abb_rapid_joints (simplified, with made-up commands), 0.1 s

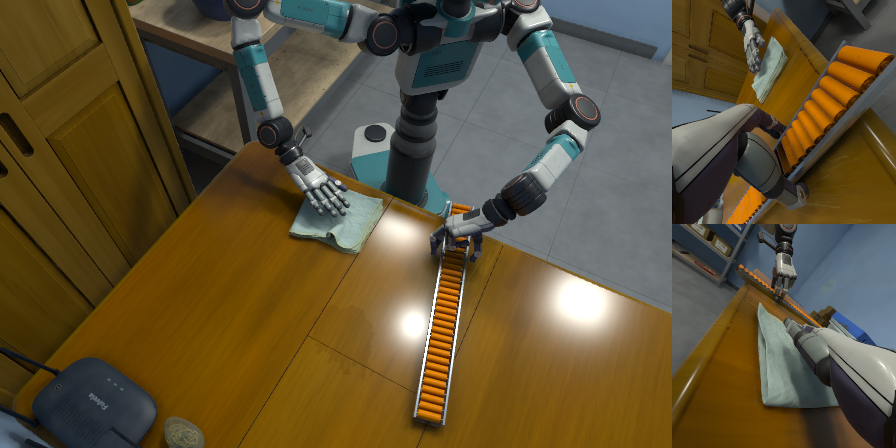R joints 44 117 -83 124 42 20 32, 347 -423 752, 29 14 -95, 85 42 32, 24, tips 55 104 75, 27 140 92, 6 146 102, -17 142 92, -40 120 81. L joints 83 6 -73 67 96 -62 -78, 603 -167 783, 34 -21 -91, 52 86 0, 78, tips 15 0 122, 24 -93 122, 6 -93 123, -8 -28 69, -17 -30 61. Torso joints 239. Camera 1126 -614 1791, -55 16 -82, 27 96 0
T_ROB_R: MoveAbsJ [43.6,117.3,-82.5,123.8,42.3,19.7,32.2], v10, fine, tool0;
T_ROB_R: g_MoveTo 23.8;
T_ROB_R: Set_thumb [55.3,104.0,74.5];
T_ROB_R: Set_index [26.8,140.1,92.4];
T_ROB_R: Set_middle [5.7,145.5,101.7];
T_ROB_R: Set_ring [-17.3,141.8,92.5];
T_ROB_R: Set_little [-39.9,120.4,81.0];
T_ROB_L: MoveAbsJ [83.1,6.4,-73.0,66.9,95.7,-62.1,-78.0], v10, fine, tool0;
T_ROB_L: g_MoveTo 78.4;
T_ROB_L: Set_thumb [15.0,0.3,121.7];
T_ROB_L: Set_index [24.1,-93.2,122.1];
T_ROB_L: Set_middle [6.4,-93.0,123.0];
T_ROB_L: Set_ring [-8.1,-28.3,69.2];
T_ROB_L: Set_little [-17.3,-30.5,60.6];
Set_torso [239.1];

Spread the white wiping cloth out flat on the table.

T_ROB_R: MoveAbsJ [57.9,119.1,-91.4,129.6,51.7,9.3,24.5], v600, fine, tool0;
T_ROB_R: g_MoveTo 25.5;
T_ROB_R: Set_thumb [55.5,104.3,74.8];
T_ROB_R: Set_index [26.6,139.8,92.7];
T_ROB_R: Set_middle [4.4,149.2,97.1];
T_ROB_R: Set_ring [-17.3,141.7,92.0];
T_ROB_R: Set_little [-39.9,120.3,81.1];
T_ROB_L: MoveAbsJ [83.7,6.3,-72.7,67.0,95.8,-62.7,-77.6], v50, fine, tool0;
T_ROB_L: g_MoveTo 80.6;
T_ROB_L: Set_thumb [14.9,1.0,121.4];
T_ROB_L: Set_index [24.1,-94.5,122.4];
T_ROB_L: Set_middle [6.3,-95.6,122.4];
T_ROB_L: Set_ring [-8.4,-29.0,72.3];
T_ROB_L: Set_little [-17.3,-31.6,68.8];
